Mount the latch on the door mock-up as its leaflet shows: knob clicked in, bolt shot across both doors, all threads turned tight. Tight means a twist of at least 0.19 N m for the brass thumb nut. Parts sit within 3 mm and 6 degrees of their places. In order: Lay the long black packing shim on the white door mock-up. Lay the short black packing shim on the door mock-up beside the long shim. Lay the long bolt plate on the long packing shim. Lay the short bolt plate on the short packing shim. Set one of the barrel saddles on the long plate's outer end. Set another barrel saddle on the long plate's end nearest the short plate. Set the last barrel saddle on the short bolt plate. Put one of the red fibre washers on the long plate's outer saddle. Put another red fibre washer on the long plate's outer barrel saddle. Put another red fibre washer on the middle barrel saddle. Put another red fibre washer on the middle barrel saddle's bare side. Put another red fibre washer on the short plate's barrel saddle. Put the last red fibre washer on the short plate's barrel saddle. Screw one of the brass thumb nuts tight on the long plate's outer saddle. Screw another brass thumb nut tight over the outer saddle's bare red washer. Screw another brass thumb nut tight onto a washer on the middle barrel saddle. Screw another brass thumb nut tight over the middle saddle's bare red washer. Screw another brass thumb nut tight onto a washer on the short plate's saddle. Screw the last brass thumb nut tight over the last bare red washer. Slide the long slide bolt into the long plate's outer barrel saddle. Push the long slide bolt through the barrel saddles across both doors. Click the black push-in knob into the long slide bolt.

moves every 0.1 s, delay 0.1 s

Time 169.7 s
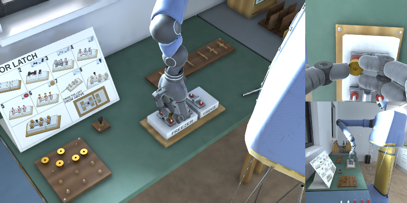C545 R518758490500600500438500578011t500480659i515513660m485514660e536611577

hold
R500499499
hold
R500500500
R500501500
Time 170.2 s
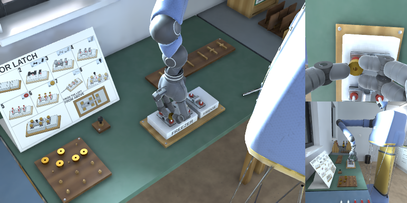C545 R518758491500600500438500578011t500480659i515513660m485514660e536611578

R501502499
R501503498
R500503499
R500503499
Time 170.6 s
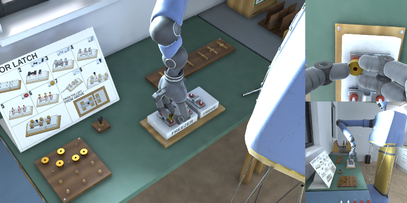C545 R518760491500600500438500578011t500479659i515513660m485514660e536613578

R500503499
hold
hold
R501500499500508500500
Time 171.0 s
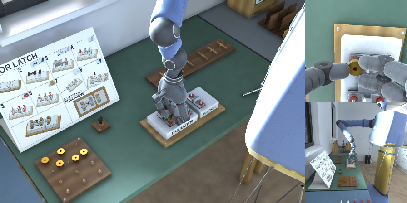C545 R518761490500600500438500578011t500479659i515513660m485514660e536613577

R502499498500518500500
R502499498500532500500
R501499498500544500500e509510505
R501499498500550500500
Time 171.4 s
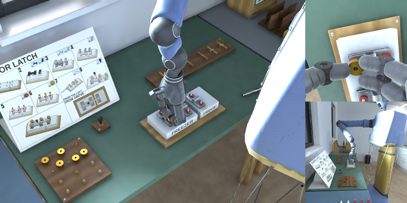C545 R518761490500600500476500597011t500480659i515513661m485514660e538616579

R501500498501551500500
R501499498501551500500t500507495i500495498e509512506
R501499498500551500500
R501499498500550500500e510510506
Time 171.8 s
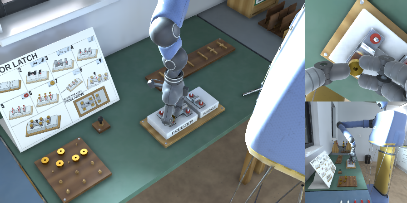C545 R518761490500600500548500588011t500480659i515513661m485514660e542621581

R501499498500550500500
R500499498500551500500
R500499498500551500500e510511505
R500499498500550500500
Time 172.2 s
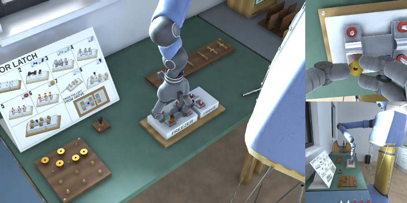C545 R518761490500600500595500533011t500480659i515513661m485514660e545626582

R500499498500551500500
R500499499500550500500e510510504
R500499499500551500500
R500499499501551500500e508509504
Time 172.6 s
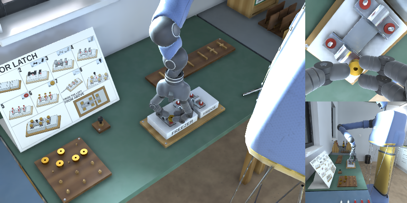C545 R518761490500600500592500460011t500480659i515513661m485514660e548630583

R500499499501550500500
R500499499500550500500e509508504
R500499499500550500500
R500499500500551500500
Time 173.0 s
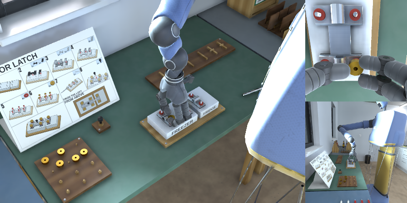C545 R518761490500600500541500409011t500480659i515513661m485514660e550634584

R500499500500551500500e509509502
R500499500500551500500
R500499499500551500500e507508501
R501499500501550500500
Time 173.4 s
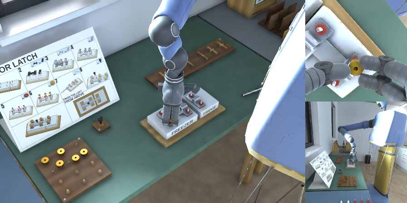C545 R518761490500600500469500405011t500480659i515513661m485514660e553638585

R501499500501550500500
R501499500500550499500e508508502
R501500500500550500500
R501500500500549500500e508507502
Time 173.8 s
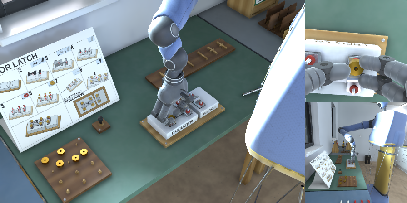C545 R518761490500600500413500451011t500480659i515514661m485514660e555642585

R501500500500549500500
R501500500500550499500
R501500500500539499500t500503498i500497499m500497499e504502501
R501500499500520500500t500501500i500499500m500499500e499494501
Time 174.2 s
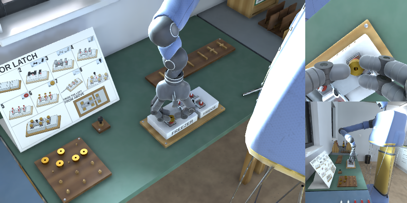C545 R518761490500600500401500515011t500480659i515514661m485514660e557644585

Rt500498500i500502500m500502500
Rt500497500i500503500m500503500
Rt500495500i500505500m500505500
Ri500507500m500506500
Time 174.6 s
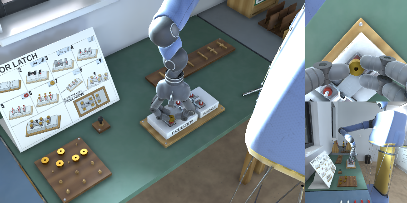C545 R518761490500600500402500520017t500477659i515516661m485517660e556643585

Rt500499500
Rt500501500
R500498499500489500500t500502500i500501499e500495501
R500498499500470500500
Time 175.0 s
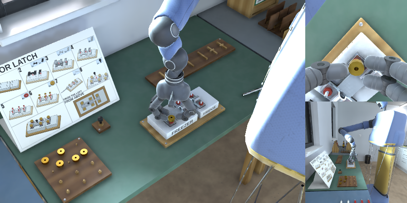C545 R518761490500600500401500514022t500476659i515521661m485521660e555642585

R501499499500455500500
R501499499500450500500e497491500
R500499499501450500500
R500498498501450500500
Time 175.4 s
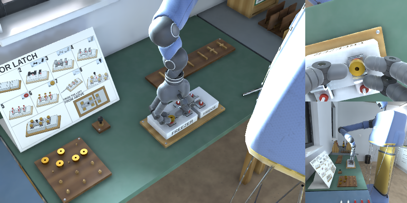C545 R518761490500600500415500448021t500477659i515521660m485521660e553638584

R500499498500449500500e498492501
R500499499500449500500
R500499499500450500500e497490501
R500499499500450500500
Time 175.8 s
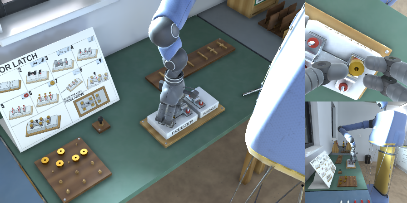C545 R518761490500600500472500404021t500477659i515521660m485521660e550635584

R500498499500450500500e497490501
R501498498500450500500
R501498498500450500500e497490501
R501499499500450500500
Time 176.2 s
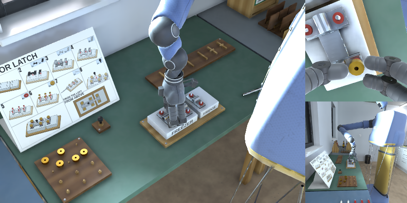C545 R518761490500600500544500410021t500477659i515521660m485521660e548631583

R500499499500450500500e496489500
R500499498500449500500
R500499498500450501500
R500499499500450501500e497490499
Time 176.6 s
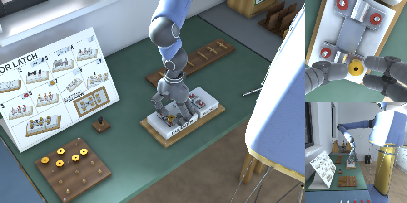C545 R518761490500600500593500463021t500477659i515521660m485521660e545627582

R501499500500450500500
R500498498500450500500
R501499498500449500500e495489498
R500499499500449500500
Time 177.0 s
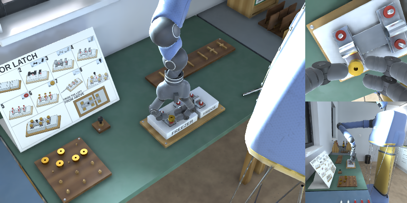C545 R518761490500600500594500535021t500477659i515521660m485521660e542622581

R500499499500450500500
R501499499500450500500e495490497
R500498498500450501500
R500498498500450501500
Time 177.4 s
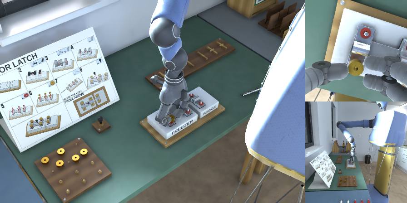C545 R518761490500600500545500589021t500477659i515521660m485521660e539618579

R501499498500450500500t500501500m500499500e494488497
R501499499500450500500t500503499i500498499m500498499
R500499499500449500500t500501500i500499500m500499500
R500499499500449500500t500502499i500498500m500498499e494487497
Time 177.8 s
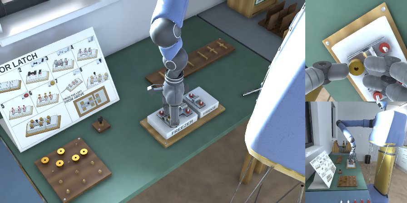C545 R518761490500600500474500596019t500479658i515520660m485520660e536613577

R500499499500451500500t500500501i500500501m500499500
R500498499500465500500t500504500i500495500m500495500
R501498498500484500500i500495500e506505504
R500498498500496500500t500505500i500495500m500495500e511512508
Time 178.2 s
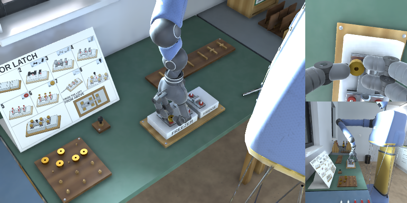C545 R518761490500600500430500572013t500481659i515517660m485517660e534610576

Rt500499499i500495500m500495500e512514509
R500499500500515500500t500500499i500499500m500499500
R500499499501535500500t500503497i500498498m500498498
R501499498501547500500t500506497i500498498m500497498
